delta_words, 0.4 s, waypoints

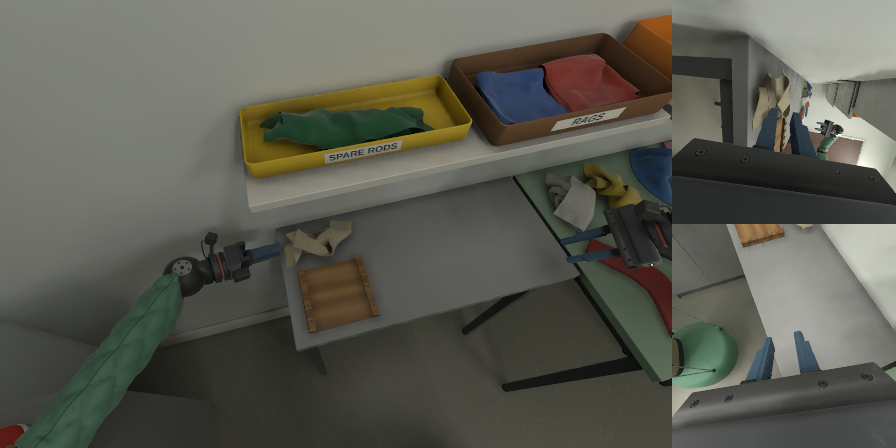R 474 599 298, -68 73 9, -4 -16 99, 29. L -168 695 355, 86 26 43, 32 -95 -6, 19. Base. Camera 748, -2 85 52, 100 3 0

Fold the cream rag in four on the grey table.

R right 0 L right 17 down 14 away 12 tipaway 4 cw 5 tipright 6 B500500500
